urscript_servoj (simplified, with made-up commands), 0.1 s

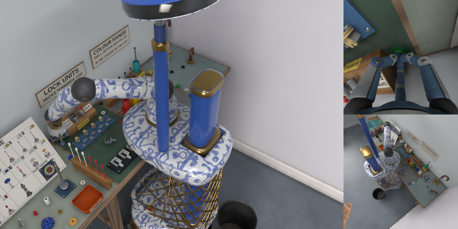R joints -63 66 -32 91 25 24 -5, 517 285 22, 31 -15 -94, 81 55 18, 0, tips 0 -8 147, 5 3 143, -8 4 146. Torso joints 584. Base. Camera -625 876 1376, 40 -56 -72, -81 -58 0
servoj([-1.0989, 1.1433, -0.5604, 1.5930, 0.4280, 0.4115, -0.0906])
rq_move(255)
set_thumb([0.000, -0.008, 0.147])
set_index([0.005, 0.003, 0.143])
set_middle([-0.008, 0.004, 0.146])
set_torso([0.584])
set_base([0.000, 0.000, 0.0000])

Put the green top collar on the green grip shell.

servoj([-1.1227, 1.1431, -0.5633, 1.6036, 0.4303, 0.4117, -0.0743])
set_index([0.002, 0.001, 0.143])
set_middle([-0.007, 0.004, 0.146])
set_base([0.000, 0.000, 0.0001])
